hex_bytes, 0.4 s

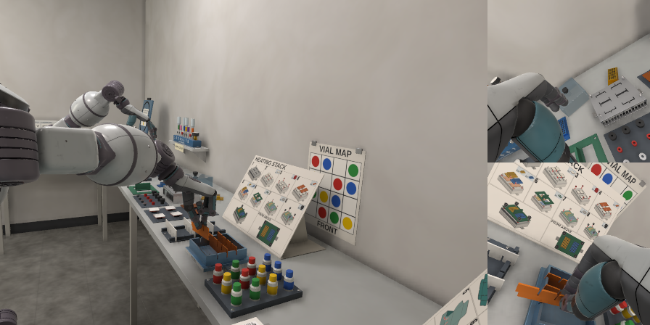R -110 356 966, 13 99 3, 94 -13 31, 0, tips 21 46 154, 25 63 154, 8 54 81. L -505 170 1592, 0 100 0, -84 0 -55, 119, tips 22 14 152, 30 -130 154, 6 -130 154. Base. Camera 458, 1 16 99, 100 -5 0

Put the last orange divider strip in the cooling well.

5F289183A7EF7CC802FFF8008008008008008008008197DE800800800800800800000800800800800800800800800800800800800
